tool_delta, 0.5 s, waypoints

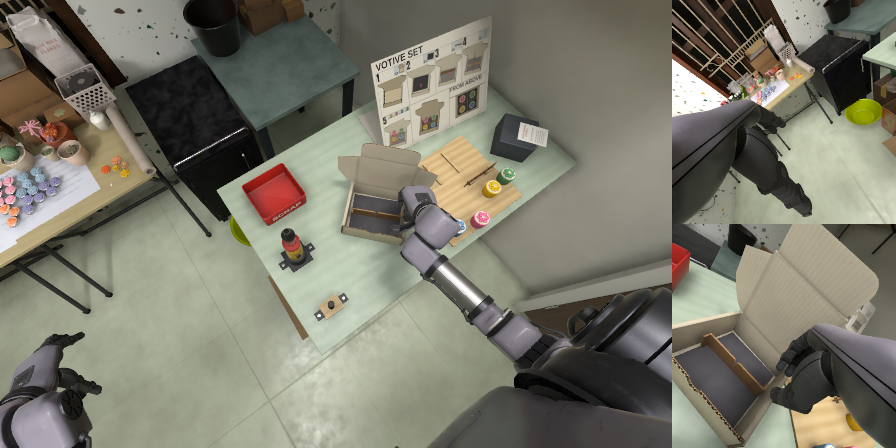R 191 819 361, -1 100 9, -8 -9 99, 24, tips 15 27 124, 22 66 125, 5 66 125, -11 40 66, -27 38 59. L -505 701 -28, 0 100 0, 60 0 -80, 96, tips 15 12 123, 26 -105 124, 5 -106 125, -16 -106 122, -40 -102 103. Base. Camera 930, 0 93 36, 100 0 0

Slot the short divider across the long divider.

R376465484504503447500t500500500i500500500m500500500r500500500l500500500 L500500501500500500500 B500500500
